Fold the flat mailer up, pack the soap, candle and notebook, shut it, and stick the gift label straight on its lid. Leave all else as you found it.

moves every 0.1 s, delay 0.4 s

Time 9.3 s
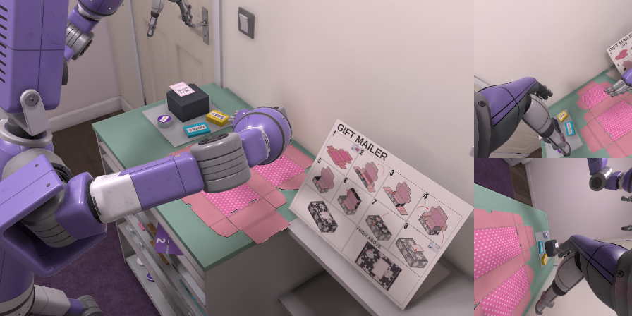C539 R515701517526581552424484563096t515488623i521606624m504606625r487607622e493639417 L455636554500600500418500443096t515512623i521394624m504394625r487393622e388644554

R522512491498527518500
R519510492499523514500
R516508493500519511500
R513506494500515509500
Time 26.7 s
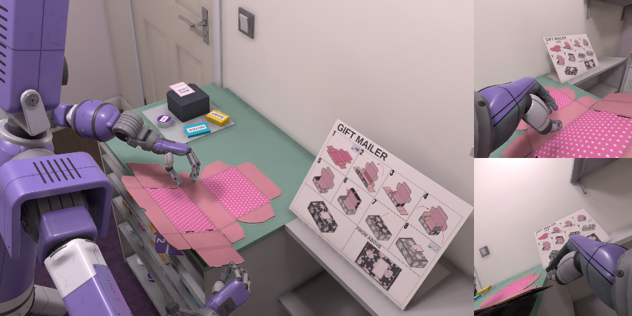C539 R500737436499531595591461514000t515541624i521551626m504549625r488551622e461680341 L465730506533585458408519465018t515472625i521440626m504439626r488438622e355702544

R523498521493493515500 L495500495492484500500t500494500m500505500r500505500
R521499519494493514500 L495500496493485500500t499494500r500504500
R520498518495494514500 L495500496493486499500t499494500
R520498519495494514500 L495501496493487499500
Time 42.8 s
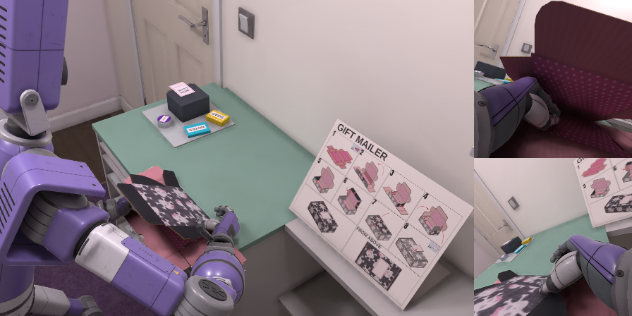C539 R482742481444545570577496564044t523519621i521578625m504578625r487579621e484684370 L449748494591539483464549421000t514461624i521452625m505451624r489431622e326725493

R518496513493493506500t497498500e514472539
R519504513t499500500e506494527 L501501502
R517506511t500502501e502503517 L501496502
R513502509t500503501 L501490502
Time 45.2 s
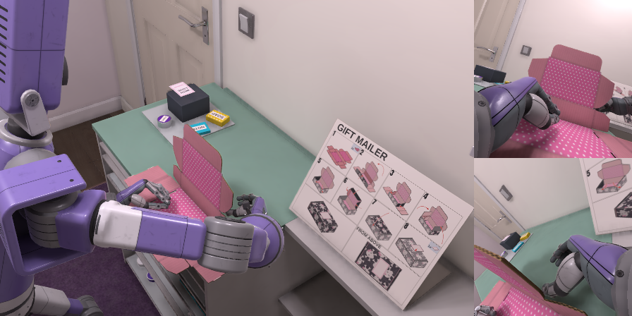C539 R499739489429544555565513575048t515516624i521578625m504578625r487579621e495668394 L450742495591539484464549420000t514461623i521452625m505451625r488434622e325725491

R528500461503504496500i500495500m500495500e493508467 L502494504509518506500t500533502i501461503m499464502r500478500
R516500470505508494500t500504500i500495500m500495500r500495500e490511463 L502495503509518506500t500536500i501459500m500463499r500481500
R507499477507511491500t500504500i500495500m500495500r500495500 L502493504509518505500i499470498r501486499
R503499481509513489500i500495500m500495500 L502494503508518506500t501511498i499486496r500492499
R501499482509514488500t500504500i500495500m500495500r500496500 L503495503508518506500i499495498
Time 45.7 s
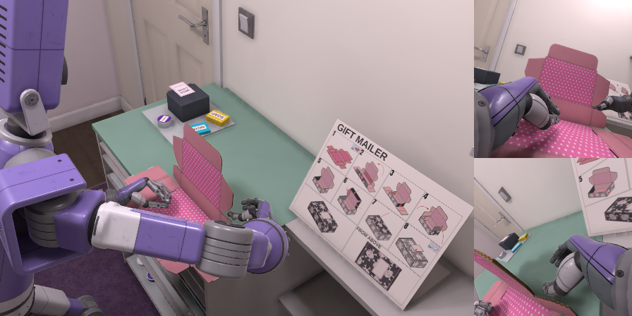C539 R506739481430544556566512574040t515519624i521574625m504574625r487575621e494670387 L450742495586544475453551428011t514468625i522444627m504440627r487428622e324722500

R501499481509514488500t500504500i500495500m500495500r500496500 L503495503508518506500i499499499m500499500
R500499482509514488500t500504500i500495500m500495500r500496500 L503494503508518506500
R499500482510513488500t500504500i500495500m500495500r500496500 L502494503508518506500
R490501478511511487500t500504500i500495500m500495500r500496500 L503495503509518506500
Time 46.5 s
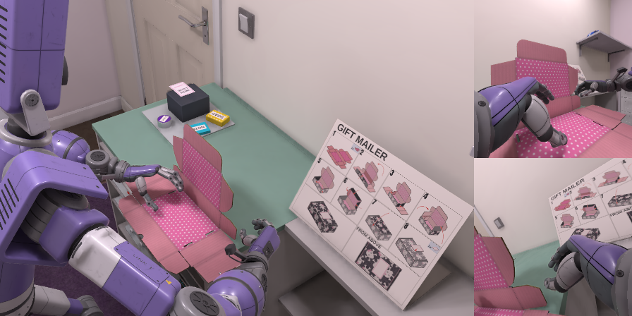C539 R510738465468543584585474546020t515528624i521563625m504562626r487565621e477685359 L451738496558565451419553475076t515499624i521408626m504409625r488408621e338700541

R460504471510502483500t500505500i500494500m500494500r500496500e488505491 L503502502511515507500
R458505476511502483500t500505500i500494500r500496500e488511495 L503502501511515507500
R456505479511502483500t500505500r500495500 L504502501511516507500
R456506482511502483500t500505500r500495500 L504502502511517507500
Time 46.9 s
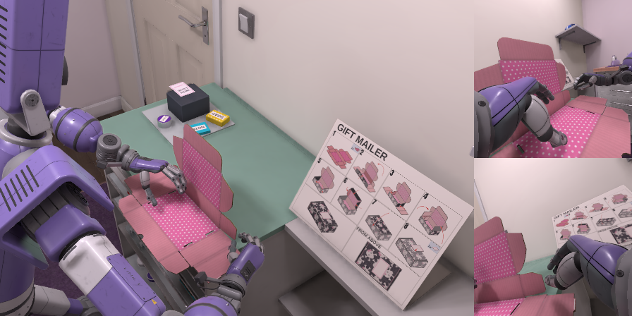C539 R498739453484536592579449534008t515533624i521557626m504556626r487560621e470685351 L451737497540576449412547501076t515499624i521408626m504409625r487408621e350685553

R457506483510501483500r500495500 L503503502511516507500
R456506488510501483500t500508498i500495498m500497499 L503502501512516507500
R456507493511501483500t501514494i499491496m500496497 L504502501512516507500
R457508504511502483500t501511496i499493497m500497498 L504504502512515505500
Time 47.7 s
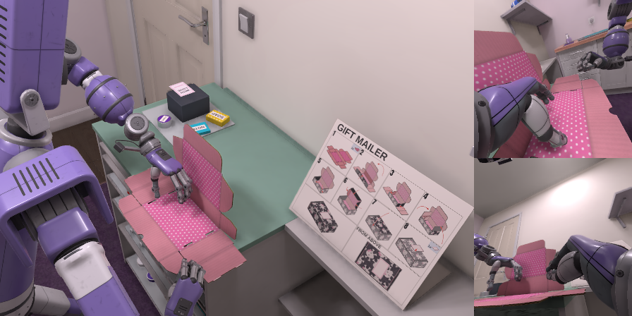C539 R465742439502511599546412509000t515542624i521551626m504549625r487551621e459701352 L453740499504594467417522551076t515499624i521408626m504409625r487408621e380657557

R459515523504501485500 L506509503514515499500
R464522526496500488500 L504511502510510499500
R468530529487499492500 L502513501
R470535531481499494500e492510513 L499513501
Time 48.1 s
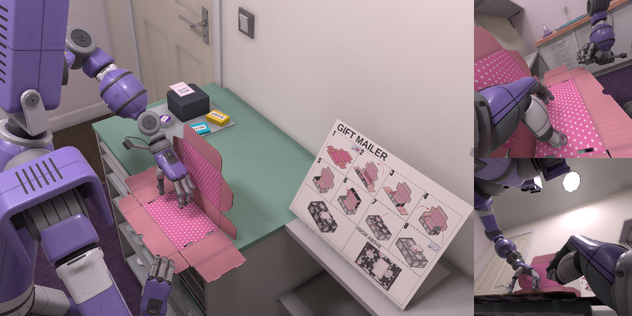C539 R447745446506495600523403494000t515541624i521551626m504549625r487551621e451715361 L455743501496599485429508570076t515499624i521408626m504409625r487408621e393650553

R472535532480499494500m500499500 L499511501500500500500
R485527537485499495500 L498509502
R501516541491499497500 L497511503t500500501i500501500
R509507532 L497512504m500499502
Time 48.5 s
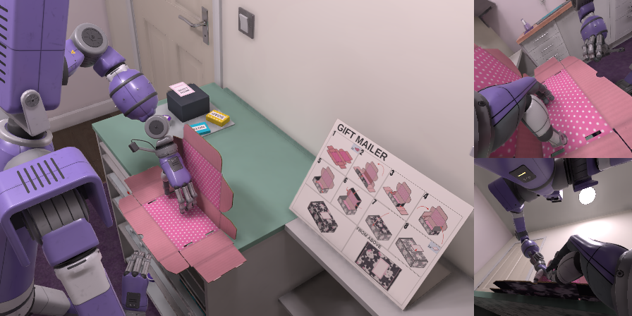C539 R432755457506503600508400502000t515541624i521551626m504550624r487551621e445722368 L456748502496600497438500579076t515499624i521408626m504409625r487408621e398649550

R506502515498500500500 L497513503t500500501
R502492502497500501500i500498499 L496514503
R500479499496500501500
R499471498495500500500 Lt499501500m498500503
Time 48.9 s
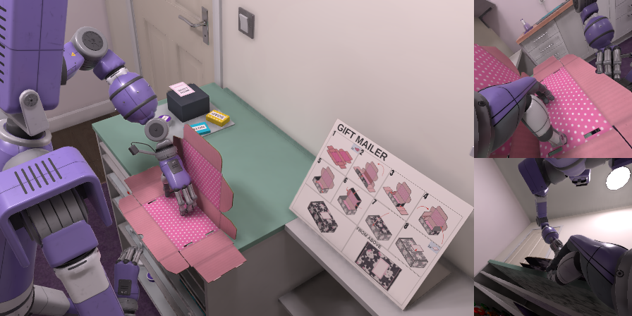C539 R428766472506520598501402520000t515541624i521551626m504549625r487551621e444726376 L456749502497600497438501579075t515498624i521408626m504408624r487408621e398650551

R498469499494500500500
R502469502492500501500
R507470505492500501500e513482481
R512472508492500500500i499497499e514484486 Lt499502499
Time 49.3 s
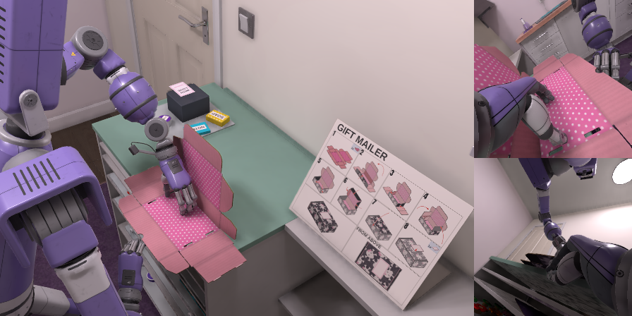C539 R428761473506524597502403524000t515541624i522551625m504549625r488549621e446723370 L456749503497600498438500579074t516497625i521408626m505408624r487408621e398650550

R515473510491500500500
R520476514491500500500
R524481517491500501500 Lt499502500
R527488518490500501500
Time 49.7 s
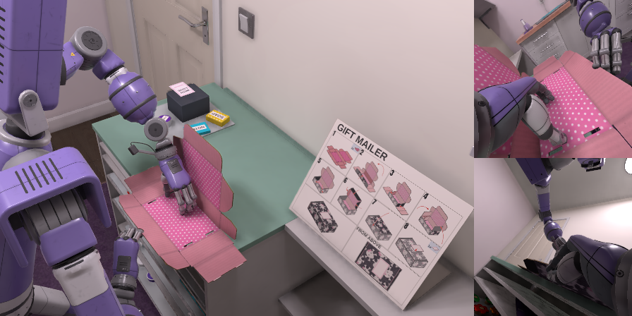C539 R428750473506535594503406535000t515541624i522551625m504548624r488547620e450716362 L456749503498600497439501579074t515497625i521408626m504408625r487408621e398650551

R528495519489500500500 Lt499502500
R525502518489500500500
R521508516490501501500e499506507 Lt499503500
R516511512493501501500e499506507
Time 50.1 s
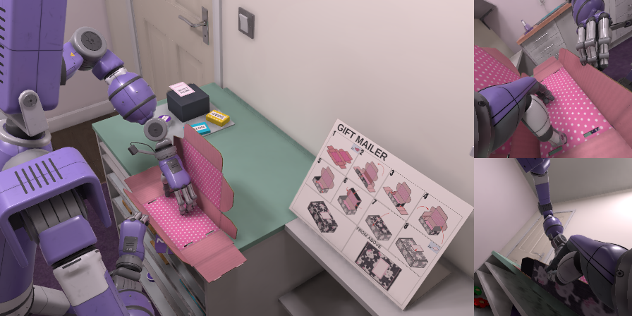C539 R435741478505547588503412547000t515541624i521551626m504549625r489545618e453712359 L456749503499600497438502579074t515498624i521408626m504408625r487408621e397651551

R511511508496500500500i500497499
R508510506497500500500
R506510504
R505513504
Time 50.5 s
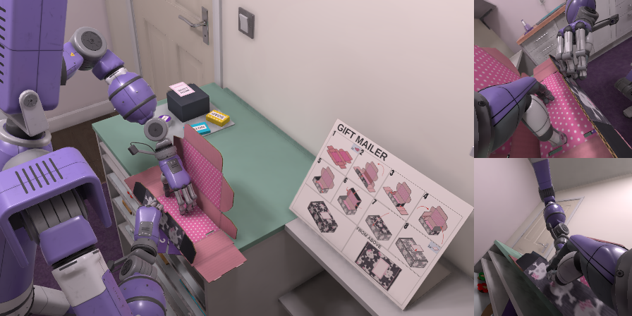C539 R443742484505559580504419559000t515541624i521551626m504549625r488548620e453714361 L456749502498600497438502579074t515498624i521408626m504408625r487408621e397651551

R505515504
R505514504
R505513504
Lt500503501
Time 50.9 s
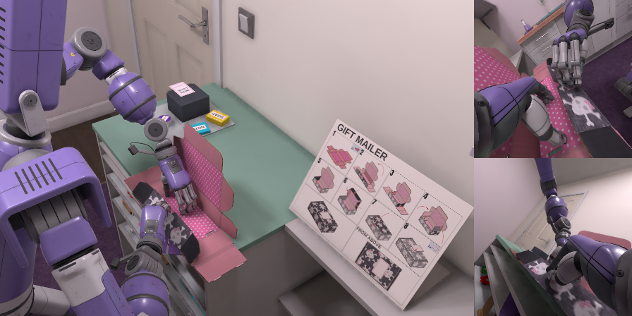C539 R444744485505561579503421561000t515541624i521551626m504549625r488549620e453714362 L456749502499600497438502579074t515498624i521408626m504408625r487408621e397651551

hold
Lm499499502
Re512498508 Lt500506500i500499500m500499502
Re522493512 Lt501497500i500503500m500502500
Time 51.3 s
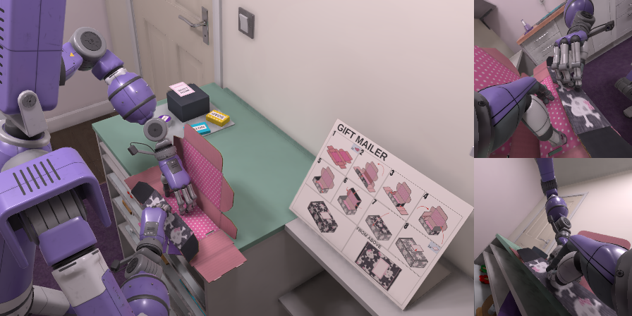C539 R444745484506560579502420560000t515541624i521551626m504549625r488552620e454714362 L456749502499600497438502579074t514498624i521408626m504408625r487408621e397651551

Re528490515 Lt501488500i500508500m500504500
Re529489517 Lt501477498i500513500m500507499
Re528489518 Lt501475498i500512500m500508500
Re527488519 Lt501480499i500508500m500508501
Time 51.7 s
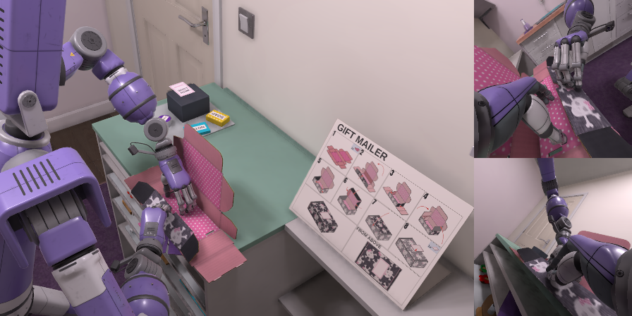C539 R444745484507560580502420560000t515541624i521551626m504549625r488552620e457713363 L456749502498600497438501579074t515497626i521408626m504409625r487408621e398650551

Re526488521 Lt501487499i500504500m500503501
Re525488523 Lt501495500i499500500m500500501
Re523488524 Lt500499500i500498500m500499501
Re522487525 Lt501502500i500497500m500498501
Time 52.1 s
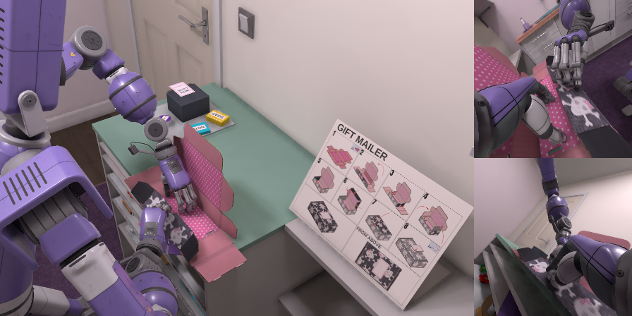C539 R444745485507560579502420560000t515541624i521551626m504549625r488552620e467708368 L455749503497600498438500579065t515492625i521414626m504411624r487408621e398650551

Re521487527 Lt501504500i500496500
Re521486530 Lt500505500i500495500m500497501
Re518487529 Lt500506500
hold
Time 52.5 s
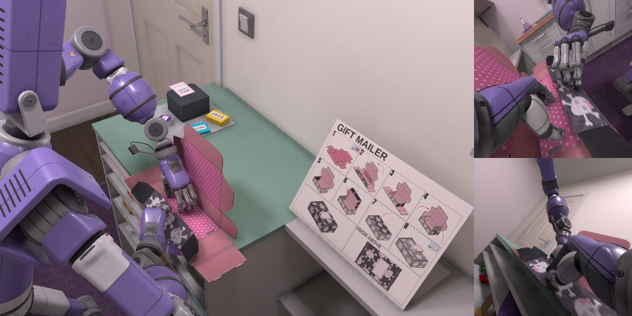C539 R444745484507560579502420560000t515541624i521551626m504549625r487552620e476702376 L455749503497600498438500579061t515489624i521415626m504412624r487408621e398650551

Lt500507500i500494500
hold
hold
hold
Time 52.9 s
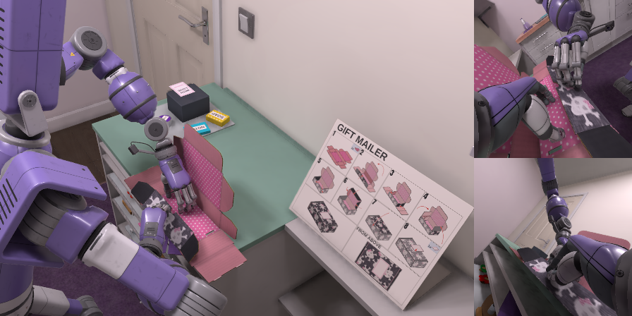C539 R445746484507560579502420560000t515541624i521551626m504549625r487552620e483697384 L455749503497600497438500579061t515489624i521415626m504412624r487408621e398650551

Lt500507501
Lm500496501
hold
Lt500507500
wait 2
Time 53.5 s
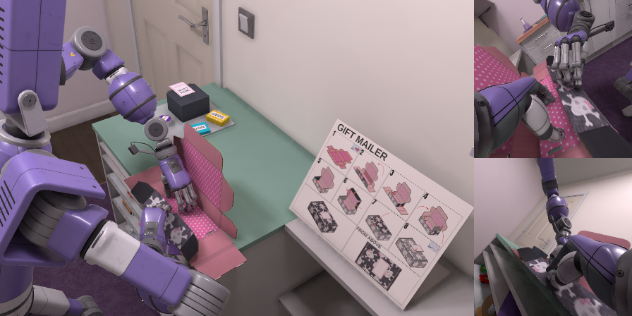C539 R445746484507560579502420560000t515541624i521551626m504549625r487552620e483697384 L456749503497600497438500579063t515490624i521412626m504412624r487408621e398650550

hold
hold
hold
hold
hold
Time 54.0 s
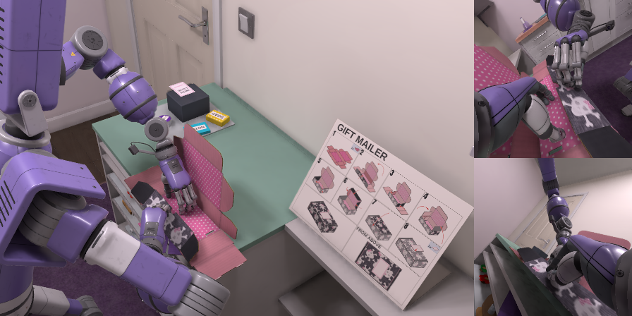C539 R445746485506560579502420560000t515541624i521551626m504549625r487552620e483697384 L456749503497600498438500579064t515490625i521409626m504413624r487408621e399650550

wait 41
R497505500t500502500i500499500m500502501r500501501
R490499494t500492501i500509501m500512502r500506502
R483494490t500479501i500521501m500522501r499517502e499500495
R481490488t500476500i500524500m500525501r499525501
R480492486t500481500i499516499m500515499r499523500
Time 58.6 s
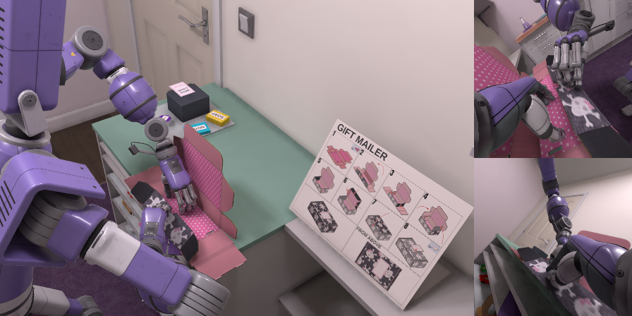C539 R444745484507561579503421561000t515541624i521551626m504550625r487553621e483697383 L456749503497600498438500579064t515490624i521409626m504413624r487408621e399650550

R481495484500500502500i500510498m500510499r501515498
R488497480499500506500i500505499r501506499
R499497476499500511500i500503500r501500500e493491471
R509498471498501516500
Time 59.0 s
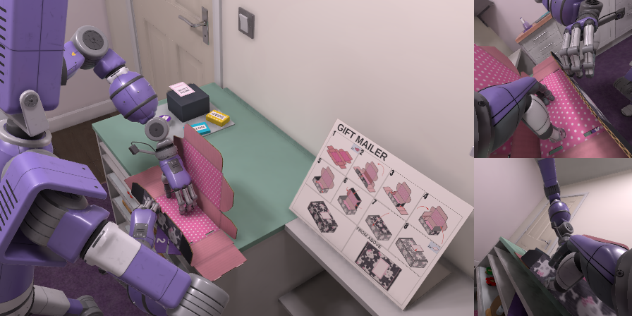C539 R436742479505562578504421562040t515519625i521574626m504574626r486575622e482697380 L456749503497600498438500579064t515490624i522409626m504413624r487408621e399650550

R514499468498501519500e492476460
R516499468498500520500e492473462
R517499468498500520500
R515500473497498519500
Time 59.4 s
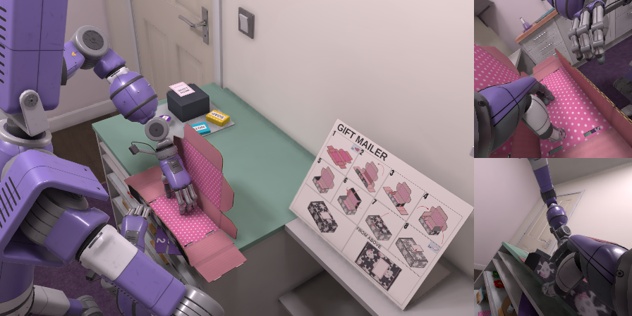C539 R434741469497563577515424563048t515515625i521578625m504578625r487580622e479694370 L456749503497600498438500579064t515490624i522409626m504413624r487408621e399650550

R513501478496495518500e493475478
R512504483494491517500e494478483
R511504485494489517500e496482489
R512505486494489517500e498485492
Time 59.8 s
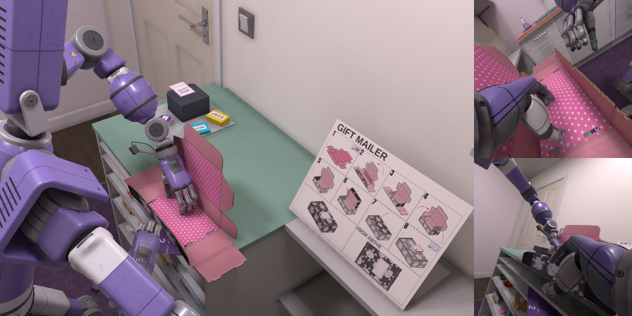C539 R439740455479563575534433565048t515515625i521578625m504578625r488579622e476683356 L456749503497600498438500579064t515490624i521409626m504413624r487408621e399650550

R511505486493490517500
R511505486493489516500
R511505487494489516500e503494501
R510505487494489517500e503499503
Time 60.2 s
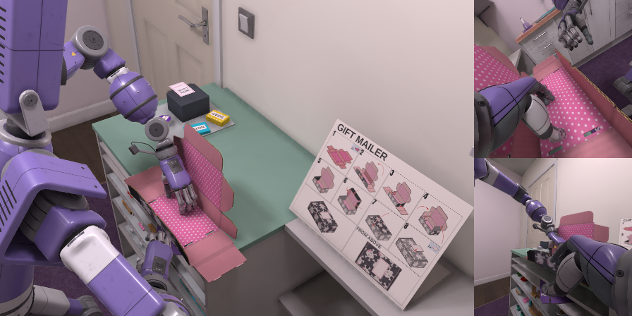C539 R443741448455561566539447575048t515515625i521578625m504578625r488579622e474675350 L456749503497600498438500579064t515490624i522409626m504413624r487408621e399650550

R511505487494489517500e504501505
R517506488495491513500e506503508
R521508491496494510500e507503509
R517507494497496506500
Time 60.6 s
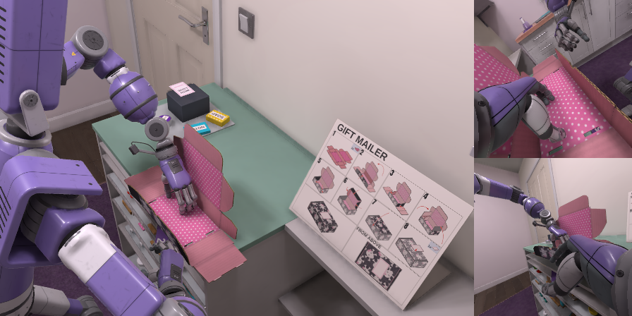C539 R446743441434553552537462585048t515515625i521578625m504578625r488579622e475672351 L456749503497600498438500579064t515490624i521409626m504413624r487408621e399650550

R509503498499498503500
R504501501
hold
hold
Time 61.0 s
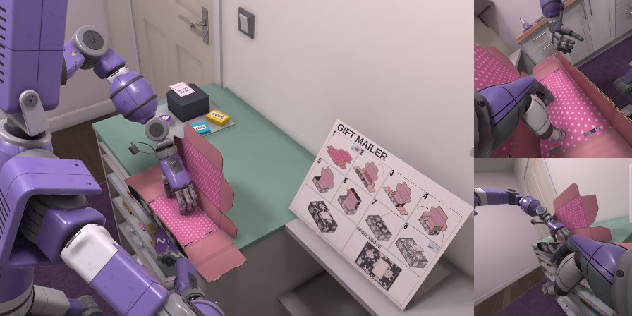C539 R453745437422546542533472590048t515515625i521578625m504578625r488579622e478673354 L456749503497600498438500579064t515490624i522409626m504413624r487408621e399650550

hold
hold
hold
hold
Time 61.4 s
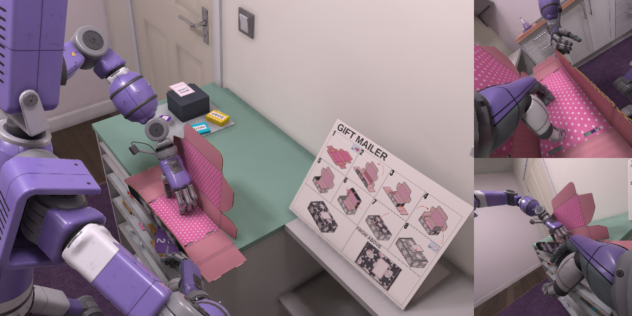C539 R453745437421545542532472590048t515515625i521578625m504578625r488579622e478673354 L456749503497600498438500579064t515490624i521409626m504413624r487408621e399650550

R501501502
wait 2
R501500501
R503500502t500498500i500502500m500502500r500502500
R511500507t500497500i500503500m500503500r500503500
R519501513i500503500
R524501517
R524501518
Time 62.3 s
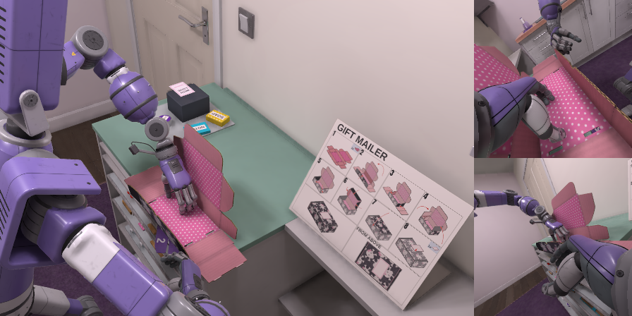C539 R454745437421545542532472590048t515515625i521578625m504579625r488579622e478673354 L456749503497600498438500579064t515490624i521409626m504413624r487408621e399650550

R521500521498502501500
R517499523496506502500
R512498525493510503500
R508497526492512503500
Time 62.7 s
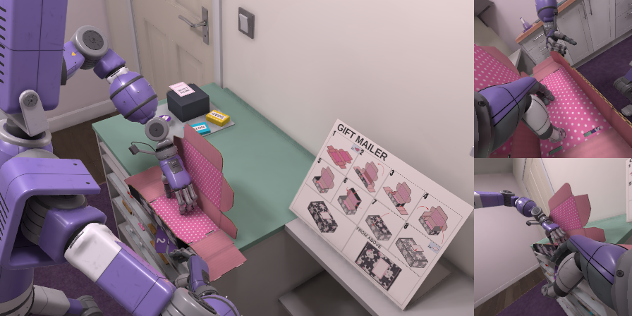C539 R461746442421545542532472591054t515513625i521581625m504581625r488582622e481675359 L456749503497600498438500579064t515490624i521409626m504413624r487408621e399650550

R502497527492513504500m499504501
R497498524492513504500m499504500
R496499518494509503500i500511501
R497500508i500510501m501500500
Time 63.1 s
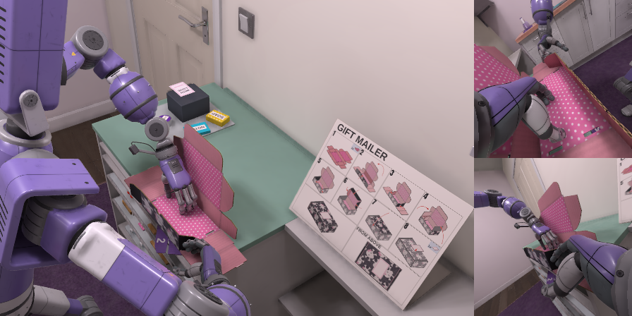C539 R467745451424545546542480589052t515513625i521581625m504579625r488582622e483675362 L456749503497600498438500579064t515490624i521409626m504413624r487408621e399650550

Ri500506500m501499500
hold
Rt500501500i501504500r500499500
R499501504499501501500t500505500i500496500m500495500r500495500
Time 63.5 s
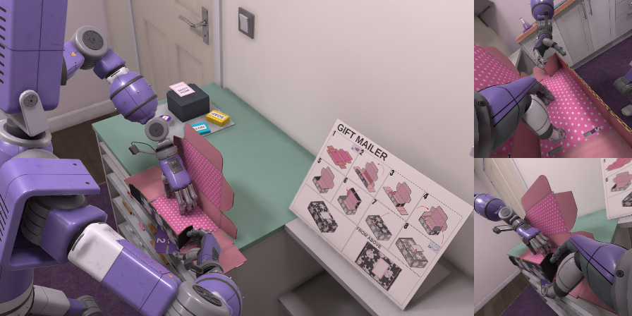C539 R466744459429547553555490583055t515513625i521581625m503583625r488582622e482675361 L456749503497600498438500579064t515490624i521409626m504413624r487408621e399650550

R496500508498503502500
R494500510498504502500i500496500m500495500r500495500
R495500509498504501500t500504500i500495500m500495500r500495500
R496500508498503501500t500504500i500495500m500495500r500495500
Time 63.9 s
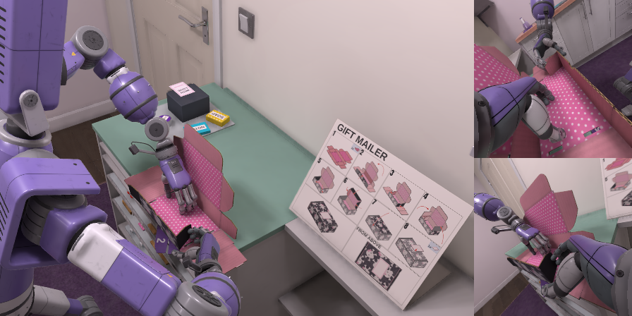C539 R466744459429547553555490583056t515513625i521586626m504582625r488582622e482676361 L456749503497600498438500579064t515490624i521409626m504413624r487408621e399650550

R496500507498503501500t500504500i500495500m500495500r500495500
R496500506498503502500t500505500i500495500m500495500r500495500
R496500505498503502500t500505500i500495500m500495500r500495500
R496500505499503501500t500505500i500494500m500495500r500495500
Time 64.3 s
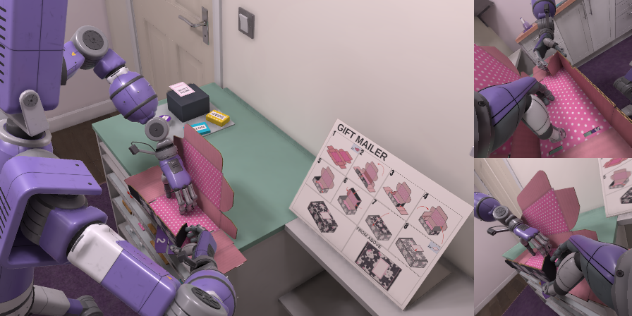C539 R464744462431547555560493580045t515518625i521580626m504575625r488575622e481677361 L456749503497600498438500579064t515490624i521409626m504413624r487408621e399650550

R497500505499503501500t500505500i500498500m500495500r500495500
R497500505498503501500t500501500i500501500m500495500r500495500
R497500505498503501500m500498500r500495500
R497500504499502501500t501511497i500493499m500499499r500498500
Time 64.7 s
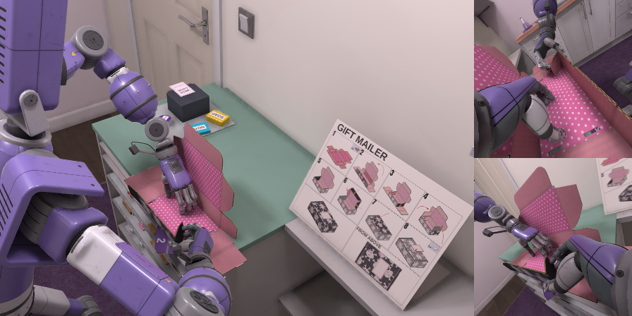C539 R462743464432547557563497578033t515523625i521574626m504569625r488569622e480679360 L456749503497600498438500579064t515490624i521409626m504413624r487408621e399650550

R497500503499502502500t502518495i500488498m500498499
R497500503t501513497i500492499m500499499
R498500503t501510498i500494499m500497500
R499500503500501500500t501506499i500495499m500498500r500499500
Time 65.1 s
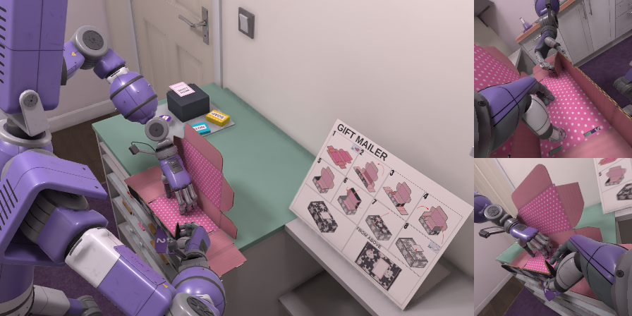C539 R460743466434547559566499575029t515525625i521573626m504564625r488563622e478681358 L456749503497600498438500579064t515490624i521409626m504413624r487408621e399650550

R499501503t501507498i500494498m500497499r500498500
Rt500504499i500497499m500498499r500497500
Rt500504499i500498500m500498500
hold
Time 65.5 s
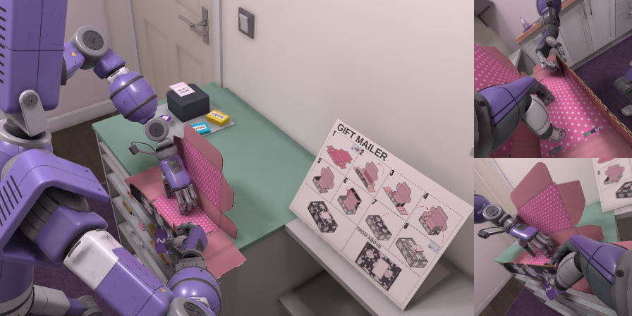C539 R459743466434547559567500574013t515536623i521564624m504562624r488563622e477683357 L456749503497600498438500579064t515490624i521409626m504413624r487408621e399650550

Rr500499500
Rt500506499i500497500m500498500r500499500
Ri500497499
R503500500t500502500i500499500m500499500
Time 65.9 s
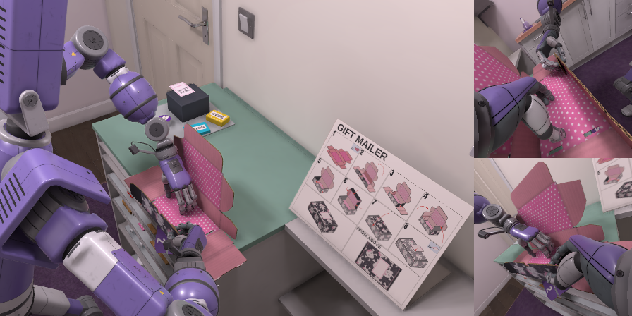C539 R459743467435547560568500574008t516537622i521561624m504560624r488560622e477684357 L456749503497600498438500579064t515490624i521409626m504413624r487408621e399650550

R506500498t500499500i500501500m500502500r500501500
R512500493t500498500i500502500m500503500r500502500
R518500486t500498499i500503500m500504500r500503500
R526500476503503497500t500499499i500503500m500504500r500504500
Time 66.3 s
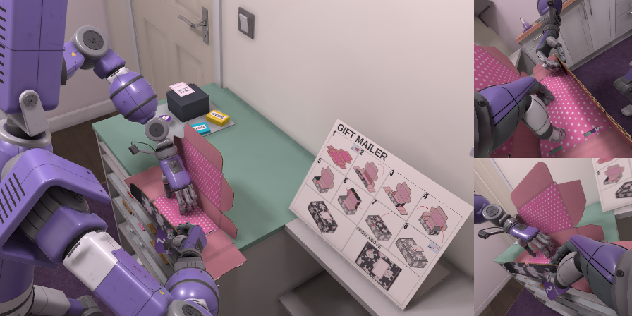C539 R459743467435546560568500574006t516538623i521560624m504558624r488559622e477683357 L456749503497600498438500579064t515490624i521409626m504413624r487408621e399650550

R535500469508506493500t500497499i500505500m500506500r500506500e493486485
R544502475511508491500t499489500i500511501m500512501r500509500
R550502491511508491500t499482501i500517501m500515501r500515500
R553502504511508492500t499479501i500520501m500519501r500519500
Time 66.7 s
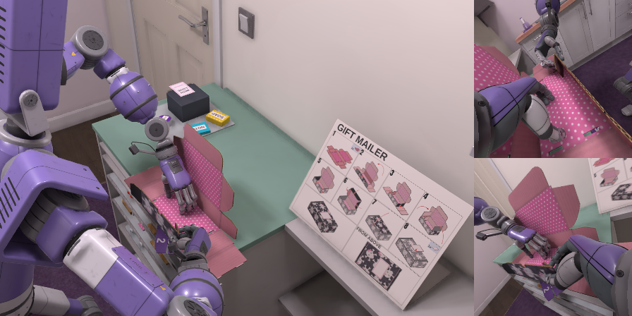C539 R464743462435546560568500573015t516532624i521563624m504561624r488561622e478678356 L456749503497600498438500579064t515490624i521409626m504413624r487408621e399650550

R554503509510508492500t500483501i500515500m500515500r500516500
R548503514507506495500i500507500r500511500
R539502520503503498500i500502500
R535500525t500498500
